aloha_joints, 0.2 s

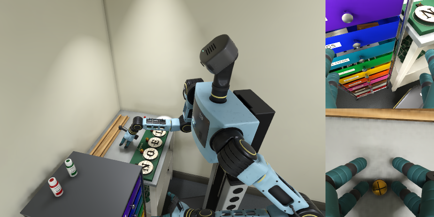R joints -3 8 6 100 1 -68 105, 491 -340 27, 48 -16 -87, -32 -95 -1, 32, tips 19 -24 131, 19 24 131, -19 24 131, -19 -23 131. L joints -59 27 8 135 75 -31 24, 296 180 112, 63 -58 -52, -68 -74 -1, 112, tips 19 66 131, 19 -66 131, -19 -66 131, -19 66 131. Torso joints 792. Base. Camera 362 591 939, -12 -81 -57, -99 14 0
[-1.036, 0.463, 0.146, 2.349, 1.308, -0.542, 0.417, 1.00, 0.019, 0.066, 0.131, 0.019, -0.066, 0.131, -0.019, -0.066, 0.131, -0.019, 0.066, 0.131, -0.059, 0.136, 0.108, 1.740, 0.018, -1.184, 1.831, 0.28, 0.019, -0.024, 0.131, 0.019, 0.024, 0.131, -0.019, 0.024, 0.131, -0.019, -0.023, 0.131, 0.792, 0.000, 0.000, 0.000]

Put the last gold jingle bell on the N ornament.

[-1.036, 0.463, 0.145, 2.349, 1.308, -0.542, 0.417, 1.00, 0.019, 0.066, 0.131, 0.019, -0.066, 0.131, -0.019, -0.066, 0.131, -0.019, 0.066, 0.131, -0.060, 0.135, 0.108, 1.738, 0.017, -1.181, 1.831, 0.27, 0.019, -0.022, 0.131, 0.019, 0.021, 0.131, -0.019, 0.022, 0.131, -0.019, -0.022, 0.131, 0.792, 0.000, 0.000, 0.000]
